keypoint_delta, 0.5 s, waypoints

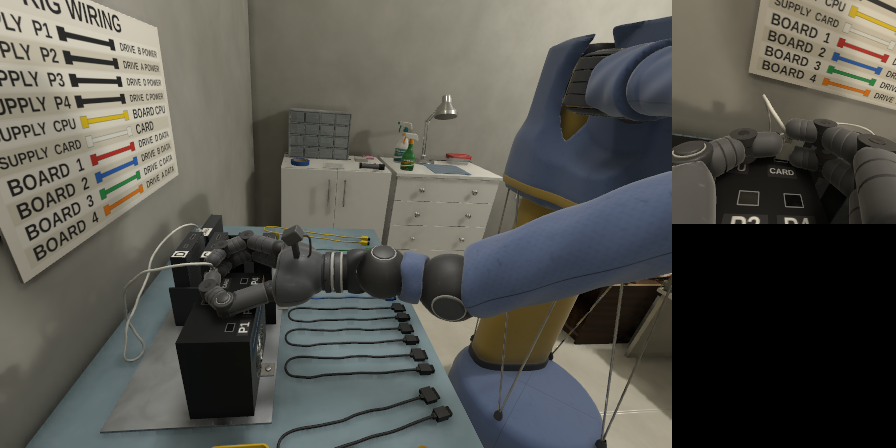R -175 267 386, -99 11 5, 3 -21 98, 3, tips 0 -13 157, 15 10 160, -15 16 161. Base. Camera 1231, 3 41 91, 100 -7 0

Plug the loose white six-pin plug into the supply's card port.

R508502500499505470501492528t500483502i500517500m500512499 B500500500
